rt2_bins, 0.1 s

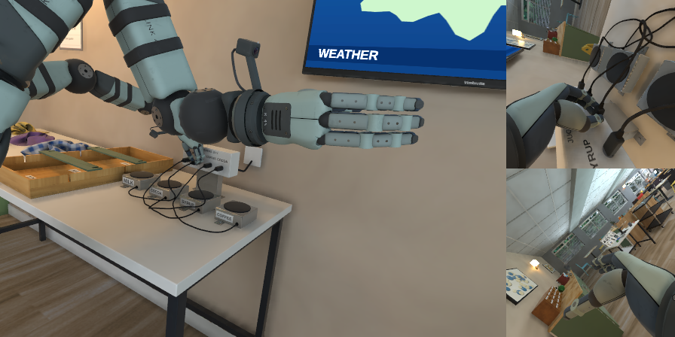R 390 -474 1200, 77 -63 13, -63 -77 0, 81, tips 13 -10 103, 18 89 104, 3 90 105, -11 90 102. L 694 244 952, 38 7 -92, -20 98 -1, 9, tips 14 -29 104, 20 -51 105, 6 -51 105, -8 -36 47. Base. Camera 91 -586 1192, 72 65 -23, 69 -72 13

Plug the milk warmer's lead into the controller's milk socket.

0 128 128 128 128 128 128 0 128 128 128 128 128 128 128 128 128 128 128 128 128 128 128 128 128 128 255 128 128 128 128 128 128 128 128 128 128 128 128 128 128 128
